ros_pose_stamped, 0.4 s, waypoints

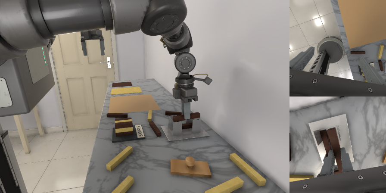R 630 -131 86, 7 -1 -100, -17 -99 0, 16. L 323 343 324, 0 0 -100, 76 -64 0, 110. Base. Camera 295 -629 352, 30 90 -30, 95 -33 -3
right_pose: {position: {x: 0.6301, y: -0.1306, z: 0.0864}, orientation: {x: 0.996, y: -0.083, z: 0.037, w: 0.003}}
right_gripper: {position: 0.0163}
left_pose: {position: {x: 0.3230, y: 0.3431, z: 0.3236}, orientation: {x: -0.907, y: -0.421, z: 0.001, w: 0.001}}
left_gripper: {position: 0.1100}
base: {forward: 0.0000, left: 0.0000, turn_left: 0.000}

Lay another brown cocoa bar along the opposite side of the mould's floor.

right_pose: {position: {x: 0.6298, y: -0.1317, z: 0.0470}, orientation: {x: 0.997, y: -0.083, z: 0.001, w: -0.002}}
right_gripper: {position: 0.0106}
left_pose: {position: {x: 0.3230, y: 0.3432, z: 0.3236}, orientation: {x: -0.907, y: -0.421, z: 0.001, w: 0.001}}
